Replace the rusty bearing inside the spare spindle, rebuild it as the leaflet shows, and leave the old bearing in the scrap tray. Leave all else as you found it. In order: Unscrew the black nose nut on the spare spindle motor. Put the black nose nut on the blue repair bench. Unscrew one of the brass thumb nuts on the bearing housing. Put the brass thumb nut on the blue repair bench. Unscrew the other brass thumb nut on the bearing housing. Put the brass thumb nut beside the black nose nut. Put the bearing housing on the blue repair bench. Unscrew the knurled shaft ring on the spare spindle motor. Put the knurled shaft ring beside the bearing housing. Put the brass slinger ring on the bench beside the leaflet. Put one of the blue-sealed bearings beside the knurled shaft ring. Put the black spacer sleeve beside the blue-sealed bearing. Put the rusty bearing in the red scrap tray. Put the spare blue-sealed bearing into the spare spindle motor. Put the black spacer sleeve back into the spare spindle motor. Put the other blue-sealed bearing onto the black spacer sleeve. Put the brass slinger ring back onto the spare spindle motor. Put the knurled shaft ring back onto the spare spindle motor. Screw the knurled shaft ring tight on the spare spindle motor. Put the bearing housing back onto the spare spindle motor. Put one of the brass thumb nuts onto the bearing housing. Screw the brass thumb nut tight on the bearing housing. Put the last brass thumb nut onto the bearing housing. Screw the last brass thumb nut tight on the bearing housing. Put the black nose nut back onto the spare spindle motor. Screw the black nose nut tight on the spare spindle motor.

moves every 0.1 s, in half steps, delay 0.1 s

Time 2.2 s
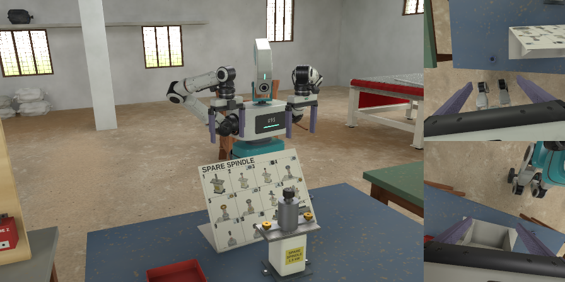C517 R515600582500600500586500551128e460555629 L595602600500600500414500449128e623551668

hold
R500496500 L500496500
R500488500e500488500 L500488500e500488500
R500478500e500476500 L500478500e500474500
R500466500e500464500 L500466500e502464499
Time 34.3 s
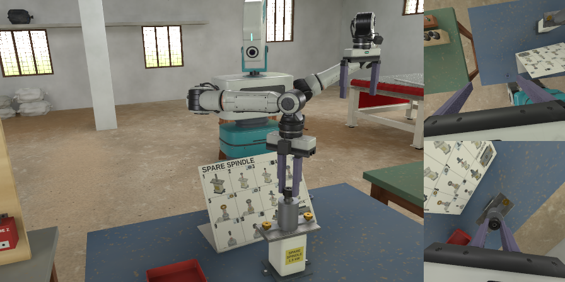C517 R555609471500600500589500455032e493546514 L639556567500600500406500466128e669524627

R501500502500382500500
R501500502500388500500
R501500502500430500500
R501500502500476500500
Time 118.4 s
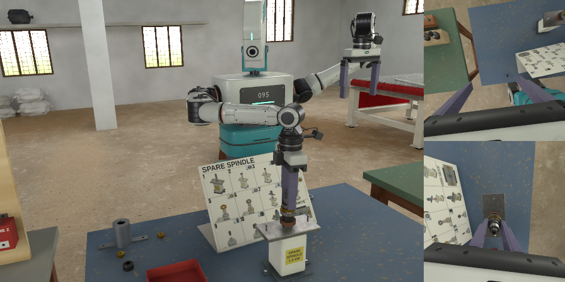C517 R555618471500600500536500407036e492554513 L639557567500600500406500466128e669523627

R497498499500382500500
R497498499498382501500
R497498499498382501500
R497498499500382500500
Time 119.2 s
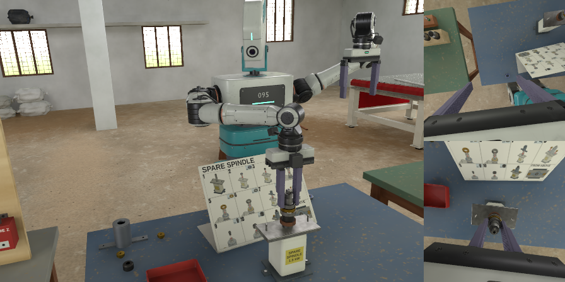C517 R555618472500600500595500533036e492555513 L639556567500600500406500466128e669523627

hold
hold
R500500500500510500500
R500500500500550500500
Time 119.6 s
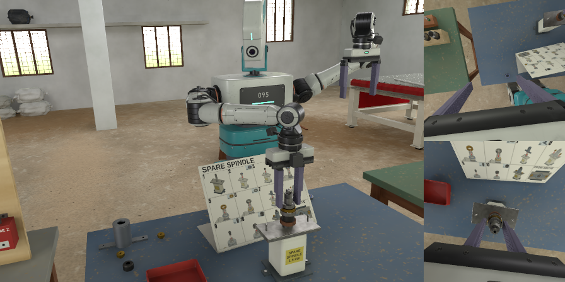C517 R554618471500600500595500532048e492555513 L639556567500600500406500466128e669523627

R500500500500594500500e501490502
R503500501500614500500
R502500499500618500500
R500500500499618498500
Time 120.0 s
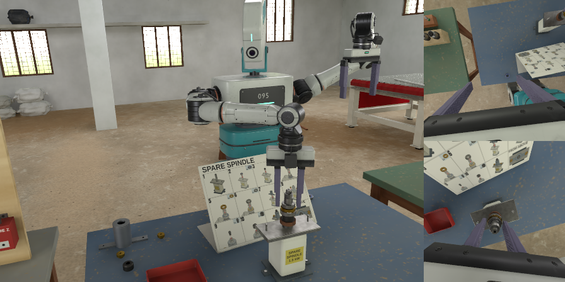C517 R555618471499600500593500464048e492553513 L639556567500600500406500466128e669524627

R498500501499618498500
R498500501500618500500
R500500500500618500500
R502500499500618500500
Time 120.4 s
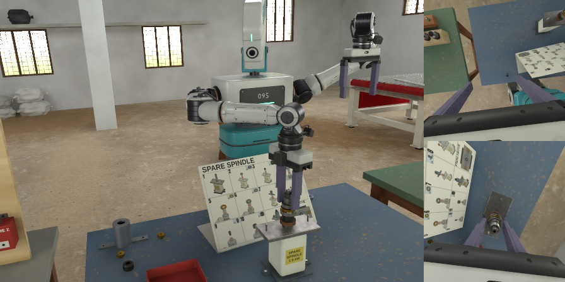C517 R554618471500600500531500405048e492553513 L639556567500600500406500466128e669524627

R500500500500618500500
R500500500500618500500
R500500500499618498500
R500500500499618498500
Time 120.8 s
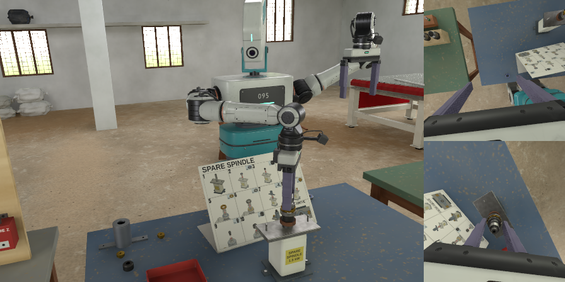C517 R555618471500600500445500417048e492553513 L639556567500600500406500466128e669524627

R500500500500618500500
R500500500500618500500
R500500500500618500500
R500500500500618500500
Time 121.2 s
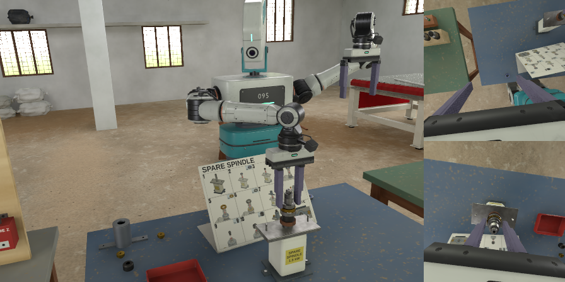C517 R554618471500600500400500491048e492552513 L639557567500600500406500466128e669524627

R500500500500618500500
R500500500500616500500
R500500500500616500500
R500500500500618500500
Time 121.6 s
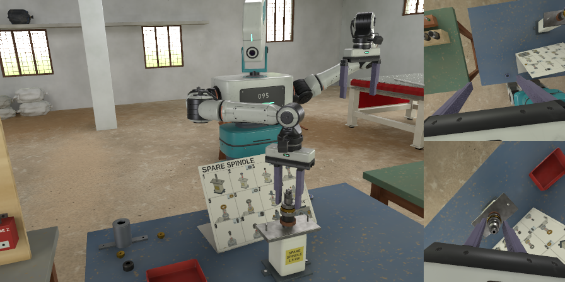C517 R554618471500600500430500571048e492552513 L639556567500600500406500466128e669524627

R500500500500610500500
R500500500500568500500
R500500500501524502500
hold
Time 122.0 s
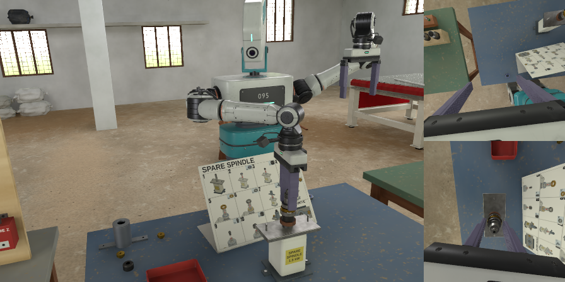C517 R554618471500600500487500599048e492552513 L639556567500600500406500466128e669524627

R500500500500500500500
hold
hold
R500500500500500500460
